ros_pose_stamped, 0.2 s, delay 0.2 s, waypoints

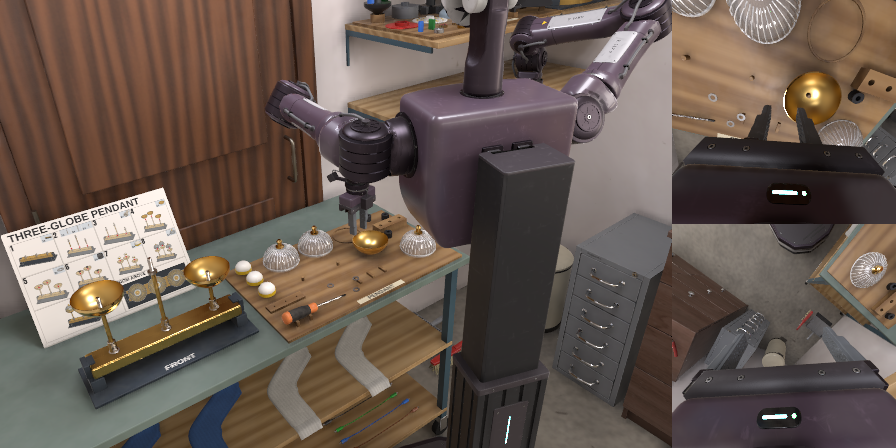R 424 -370 365, -7 -3 -100, 48 88 -6, 110. L 500 107 116, 0 0 -100, 53 -85 0, 36. Base. Camera -852 536 933, 84 -22 -49, -28 -96 -4
right_pose: {position: {x: 0.4243, y: -0.3698, z: 0.3645}, orientation: {x: -0.247, y: -0.968, z: 0.023, w: 0.028}}
right_gripper: {position: 0.1100}
left_pose: {position: {x: 0.5003, y: 0.1072, z: 0.1164}, orientation: {x: -0.961, y: -0.277, z: 0.002, w: 0.001}}
left_gripper: {position: 0.0359}
base: {forward: 0.0000, left: 0.0000, turn_left: 0.000}

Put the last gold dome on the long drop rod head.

right_pose: {position: {x: 0.4239, y: -0.3697, z: 0.3646}, orientation: {x: -0.246, y: -0.969, z: 0.023, w: 0.030}}
left_pose: {position: {x: 0.5011, y: 0.1065, z: 0.0998}, orientation: {x: -0.960, y: -0.281, z: -0.001, w: 0.002}}
base: {forward: -0.0001, left: 0.0000, turn_left: 0.000}
